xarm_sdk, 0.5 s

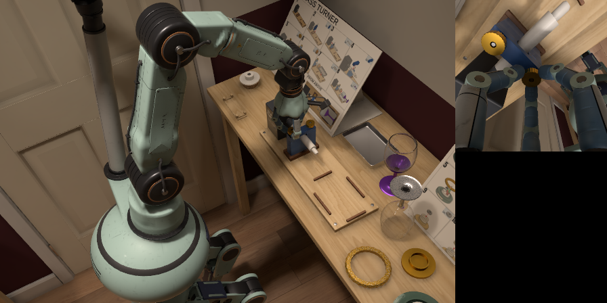R 368 28 126, 0 1 -100, -95 -30 0, 21, tips 0 -18 146, 16 10 146, -16 9 147. Base. Camera -72 -762 1101, 19 63 -75, 90 -42 -13
arm.set_servo_cartesian([368.2, 28.2, 125.6, -179.9, 0.6, -72.6])
arm.set_gripper_position(123)
arm.move_thumb(0.0, -18.0, 146.4)
arm.move_index(15.9, 9.9, 146.1)
arm.move_middle(-15.5, 9.4, 146.8)
base.move(0.0, 0.0, 0.0)

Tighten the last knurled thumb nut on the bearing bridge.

arm.set_servo_cartesian([368.1, 28.2, 125.5, -179.8, 0.3, -20.2])
arm.set_gripper_position(170)
arm.move_thumb(0.0, -22.5, 146.4)
arm.move_index(18.9, 11.4, 146.1)
arm.move_middle(-19.6, 11.7, 146.9)
